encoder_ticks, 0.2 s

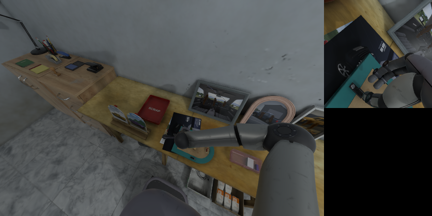R joints 100 13 51 118 42 70 -56, 415 41 55, 0 0 -100, 100 -1 0, 14, tips 12 26 104, 20 53 105, 5 52 105, -8 34 56. Torso joints 745. Base. Head 25 51. Camera 119 32 672, 56 27 -78, 43 -90 0
3185,2201,2631,3390,2528,2839,1411,14,12,26,104,20,53,105,5,52,105,-8,34,56,745,0,0,2048,2337,2634

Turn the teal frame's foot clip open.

3179,2200,2625,3386,2518,2832,1410,14,12,26,104,20,53,105,5,52,105,-8,34,56,745,0,0,2048,2337,2634
